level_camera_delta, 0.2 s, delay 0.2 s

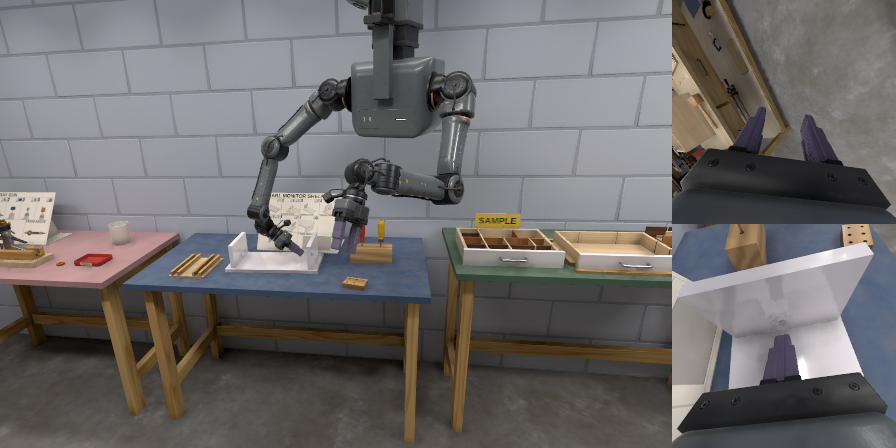R -187 688 1649, 76 64 -8, -11 1 -99, 0. L 7 392 966, -24 87 -42, 66 47 59, 50. Base. Camera 748, -1 32 95, 100 4 0

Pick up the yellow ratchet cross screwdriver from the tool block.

R500500499500500500500 L498507509500501500500 B500500500
